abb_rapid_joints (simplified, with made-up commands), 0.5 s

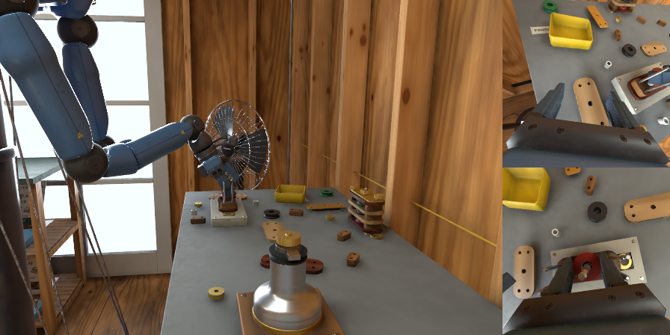R joints -40 14 93 -18 -85 -142, 525 67 933, 49 0 -87, 0 -100 0, 49. L joints 23 0 102 40 -76 127, 541 259 926, 60 -43 -68, -52 -85 8, 78. Torso joints 747. Base. Camera 444 -1023 1227, 13 97 -20, 99 -13 0
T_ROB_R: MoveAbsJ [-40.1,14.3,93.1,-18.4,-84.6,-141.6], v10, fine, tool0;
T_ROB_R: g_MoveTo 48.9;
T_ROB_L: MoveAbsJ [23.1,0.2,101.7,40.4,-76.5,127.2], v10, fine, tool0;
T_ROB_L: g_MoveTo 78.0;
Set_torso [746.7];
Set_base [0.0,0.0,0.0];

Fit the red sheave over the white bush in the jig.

T_ROB_R: MoveAbsJ [-40.5,13.5,92.9,-18.8,-83.5,-140.9], v20, fine, tool0;
T_ROB_R: g_MoveTo 35.3;
Set_base [0.2,0.1,0.0];
